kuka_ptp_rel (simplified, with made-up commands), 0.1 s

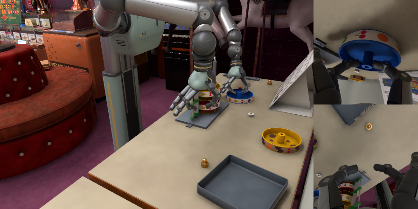R joints 117 40 -129 83 -72 23 -100, 594 -343 975, -2 -1 -100, -65 -76 2, 34, tips 0 -26 129, 23 102 129, 0 25 130, -23 102 129. L joints 92 52 -121 105 -30 -4 7, 564 177 828, 30 -42 -86, 68 73 -12, 27, tips 0 24 129, 23 -102 129, 0 -20 130, -23 -102 129. Torso joints 728. Base. Camera 942 -1075 1385, -54 73 -43, 82 57 -6

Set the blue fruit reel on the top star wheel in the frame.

R: GRIP(33.8)
L: GRIP(19.2)
L: SET_thumb({thumb_x 0.0, thumb_y -1.1, thumb_z 0.1})
L: SET_middle({middle_x 0.0, middle_y 1.4, middle_z 0.5})
